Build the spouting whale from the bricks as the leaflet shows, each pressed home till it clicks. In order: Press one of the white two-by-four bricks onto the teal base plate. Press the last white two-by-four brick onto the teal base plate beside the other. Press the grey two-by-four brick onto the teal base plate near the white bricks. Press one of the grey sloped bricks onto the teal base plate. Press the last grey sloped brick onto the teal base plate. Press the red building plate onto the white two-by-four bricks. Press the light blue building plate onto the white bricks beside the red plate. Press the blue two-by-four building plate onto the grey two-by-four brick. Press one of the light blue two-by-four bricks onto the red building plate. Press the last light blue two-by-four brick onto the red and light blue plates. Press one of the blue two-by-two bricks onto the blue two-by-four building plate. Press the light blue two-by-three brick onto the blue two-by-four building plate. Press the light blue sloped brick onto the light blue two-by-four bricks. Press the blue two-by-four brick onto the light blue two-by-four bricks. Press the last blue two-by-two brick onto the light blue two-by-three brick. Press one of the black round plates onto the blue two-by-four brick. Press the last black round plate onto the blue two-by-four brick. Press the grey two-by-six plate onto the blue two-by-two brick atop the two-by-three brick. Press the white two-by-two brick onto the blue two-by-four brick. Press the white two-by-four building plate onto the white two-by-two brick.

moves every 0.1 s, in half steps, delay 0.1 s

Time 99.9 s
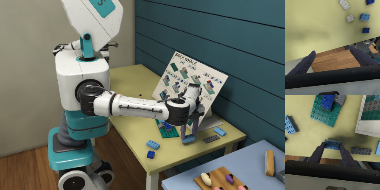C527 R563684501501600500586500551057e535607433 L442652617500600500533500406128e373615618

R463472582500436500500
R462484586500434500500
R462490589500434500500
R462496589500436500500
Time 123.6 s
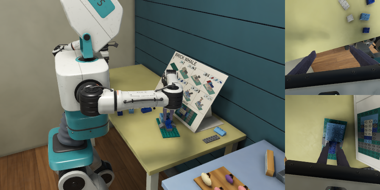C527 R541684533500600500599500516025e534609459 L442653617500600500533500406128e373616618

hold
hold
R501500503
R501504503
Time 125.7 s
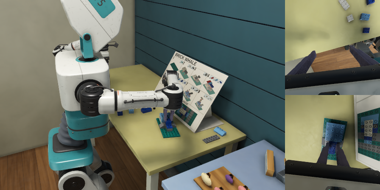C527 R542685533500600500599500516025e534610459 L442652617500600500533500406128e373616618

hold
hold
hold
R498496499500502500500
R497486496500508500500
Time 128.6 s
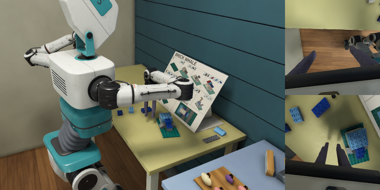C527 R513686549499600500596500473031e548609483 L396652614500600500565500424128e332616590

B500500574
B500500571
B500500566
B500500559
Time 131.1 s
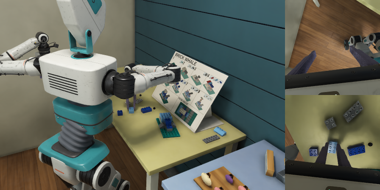C527 R487693579500600500600500506025e542613529 L356652596500600500588500452128e304615551

hold
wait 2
R505480496
R513458489500498500500
R532446469
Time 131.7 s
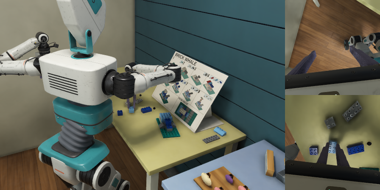C527 R488688578500600500600500507025e544610528 L356652596500600500588500452128e304615551

R553446446500496500500
R569456433
R576468425497496501500
R578478424
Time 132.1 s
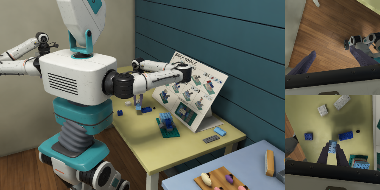C527 R503678564500600501600500509025e556606510 L356652596500600500588500452128e304615551

R579484422498496499500
R582488421498496499500e528488386
R582490421498496499500
R579494422
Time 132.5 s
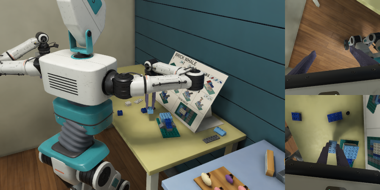C527 R521675547500600501599500512025e563604484 L356652596500600500588500452128e304616551

R579498422498496499500
R579502422
R575504426498498499500
R559508443498498499500
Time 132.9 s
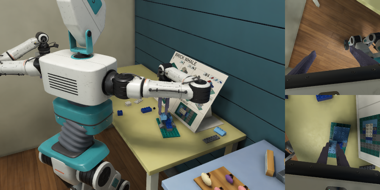C527 R538676530499600501599500514025e561606458 L356652596500600500588500452128e304616551

R540512462
R521508482
hold
R500500500
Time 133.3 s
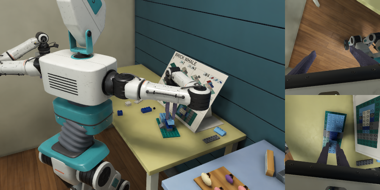C527 R544677525500600500599500515025e559606452 L356652596500600500588500452128e304616551

R499500502500498500500
hold
R500500500
hold
R498504499501502498500
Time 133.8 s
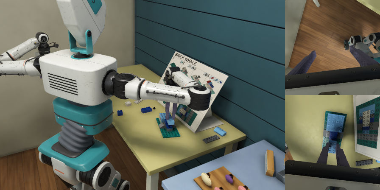C527 R544677525500600500599500516025e559606452 L356652596500600500588500452128e304616551

R497510501
R497520501
R500528500
R499524502
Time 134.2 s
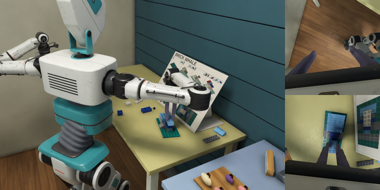C527 R543680525501600500599499515025e559607452 L356652596500600500588500452128e304616551

R500516504
R501510503
R500508500
R497504501
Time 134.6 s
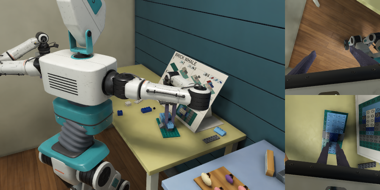C527 R543684526501600500599499515025e559607453 L356652596500600500588500452128e304616551

R496502500
R500502500
R506502501
R504504500
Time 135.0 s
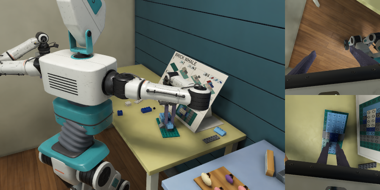C527 R543684526501600500599499515025e559607453 L356652596500600500588500452128e304616551

R500506500
R498514499
R498522499
R498522499
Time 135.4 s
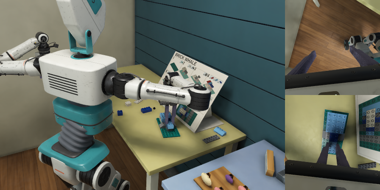C527 R543685526501600500599499515025e559607453 L356652596500600500588500452128e304615551

R499526497
R499528497
hold
hold
R499514497
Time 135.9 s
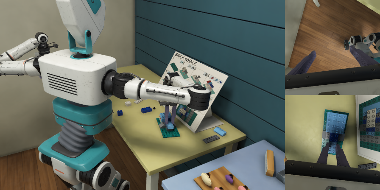C527 R543685526501600501599499515025e559607453 L356652596500600500588500452128e304615551

R499502497499500502510
R499500497499500502506
hold
hold
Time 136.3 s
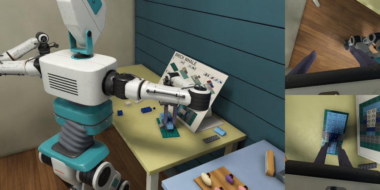C527 R543685526500600500599500515031e559607453 L356652596500600500588500452128e304616551

R502496501
R505482494502498501500
R516468482506494501500
R543468461511490501500
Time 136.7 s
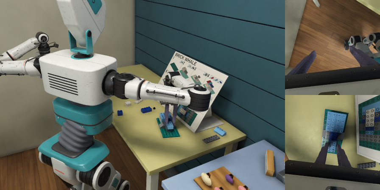C527 R546680523500600503598500518031e558607448 L356652596500600500588500452128e304616551

R570478449514486503514
R587488446516486504500
R598496452516486504500e458506437 Le502500501
R603502464516484504500e475510466
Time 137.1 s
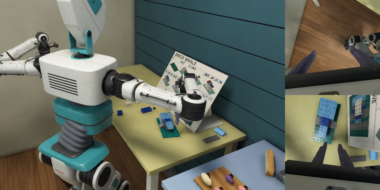C527 R563678513496599514596500527045e548607431 L356652596500600500588500452128e304616551

R607504477516482504500
R609508490516482504500
R609508503516484504500
R608510514515484506500
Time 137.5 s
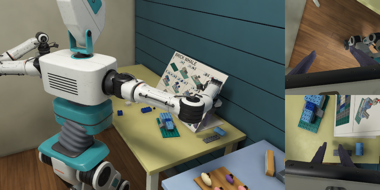C527 R587679510489596525592501539045e550607433 L356652596500600500588500452128e304616551

R607510525515484506500
R594512531513486505500
R580514533512488504500
R566514533510490503500
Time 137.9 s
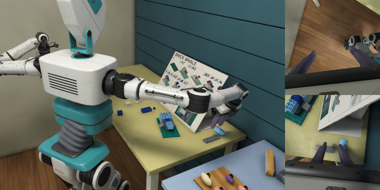C527 R608681516480592534587501549045e559607453 L356652596500600500588500452128e304616551

R554516531508490502500
R535514523504492500500
R516508513
R504502502500500500500
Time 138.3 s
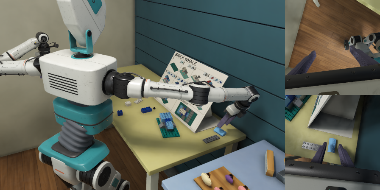C527 R616684521477590537585500553045e562610469 L356652596500600500588500452128e304616551

hold
hold
R500516500
R499530497501502498500
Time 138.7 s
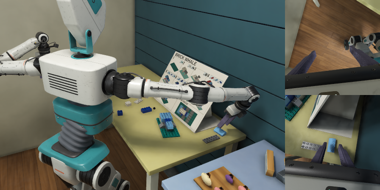C527 R616685521477590537585500553045e562610469 L356652596500600500588500452128e304616551

R496540498
R497542496500502500500
R500538500
R500532500
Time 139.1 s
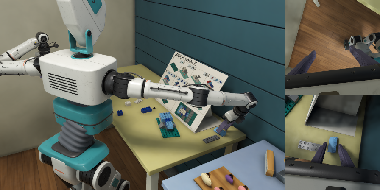C527 R615693520478590538585500552045e562614470 L356652596500600500588500452128e304616551

R500520500
hold
hold
R499500502498500499460
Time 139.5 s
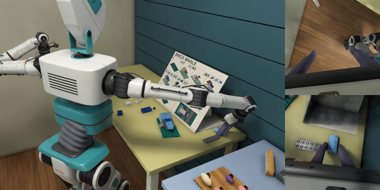C527 R615696520478590537585500552045e562615471 L356652596500600500588500452128e304616551

R500500500498500499460
R500500500500500500460
hold
R500500500500500500466
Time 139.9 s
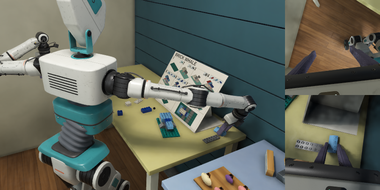C527 R615696521478590537585500552031e562615471 L356652596500600500588500452128e304616551

hold
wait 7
R499474497
R497442494
R489412483e494456443
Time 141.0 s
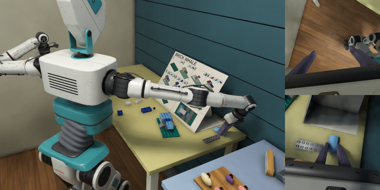C527 R615692520478590537585500552031e562612467 L356652596500600500588500452128e304616551

R475398471e488458424
R452408463e473474405
R429426463
R405448475
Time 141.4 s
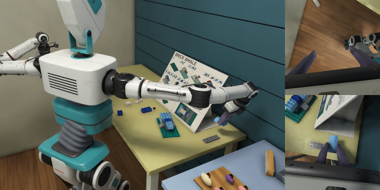C527 R608672514479591537586499552031e557606446 L356652596500600500588500452128e304615551

R386468490
R377486510e455516431
R376500525e463520451
R378508538
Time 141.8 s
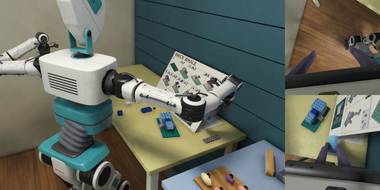C527 R583666512480591537586498551031e547609430 L356652596500600500588500452128e304616551

R379514545
R383518551
R386520558
R389524561
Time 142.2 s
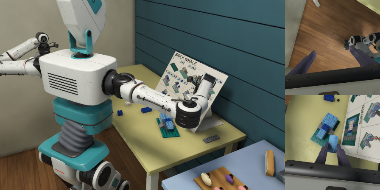C527 R558669522479591537586499552031e545608428 L356652596500600500588500452128e304616551

R391528565
R395530567
R397532568
R400538570
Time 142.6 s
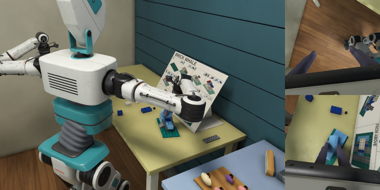C527 R534675536479591537586499552031e553607439 L356652596500600500588500452128e304616551

R404544571
R410552568e544504618
R419562564e532506623
R444564547
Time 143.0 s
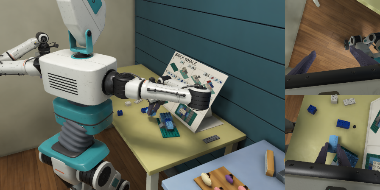C527 R514685551478590537585499552031e562608464 L356652596500600500588500452128e304616551

R469562524
R488540510
R499516502
hold
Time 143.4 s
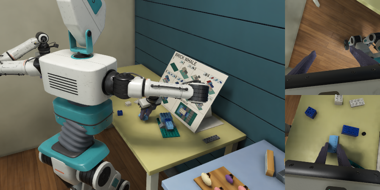C527 R507696556478590537585500552031e563611472 L356652596500600500588500452128e304616551

hold
R500500500500500500516
hold
hold
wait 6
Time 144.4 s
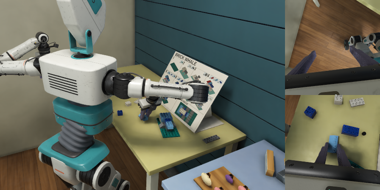C527 R507696556478590537585499552047e563611472 L356652596500600500588500452128e304616551

hold
hold
R500494500
R500486500
R500478500
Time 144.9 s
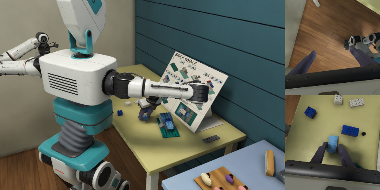C527 R507694556478590537585499552047e563610472 L356652596500600500588500452128e304616551

R500474500
R500472500498492499500
R499472497496482498515
R500476496492468494500
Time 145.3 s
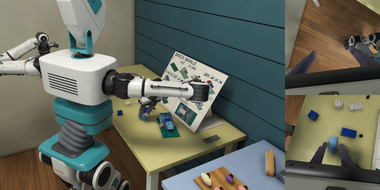C527 R507688556476591535582499557047e563608471 L356652596500600500588500452128e304616551

R498480495489454490500
R498480495488444489500
R500480496489440487500
R502478496491440486500e496474554
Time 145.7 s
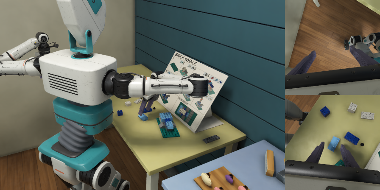C527 R507684554474595517553500585062e563605480 L356652596500600500588500452128e304616551

R503478499492440485500e495472556
R504486505493438483500
R504494509496438482500
R507504513500440482500
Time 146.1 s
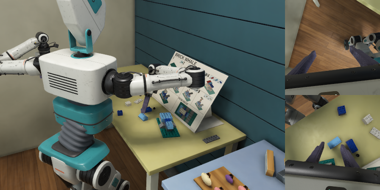C527 R508680555482598501509500600062e561601493 L356652596500600500588500452128e304615551

R507512513502440483500
R507518513502440483500
R507520513504442484500
R504518509505452487500
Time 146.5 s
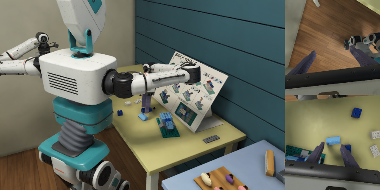C527 R509684558495600498464500593062e559601502 L356652596500600500588500452128e304615551

R502512505506464489500e494496515
R501506503503480495500e494490511
hold
R500500500500500500500
